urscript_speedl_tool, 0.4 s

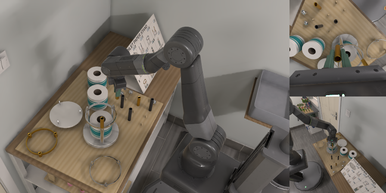R -11 1055 894, 0 100 0, 32 0 -95, 17. Base. Camera 2066, 9 76 64, 99 -11 0

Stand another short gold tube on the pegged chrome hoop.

speedl(in_tool([-0.225, -0.007, -0.016, 0.00, 0.00, 0.00]), a=5)
rq_move(254)
set_base([0.000, 0.000, 0.000])
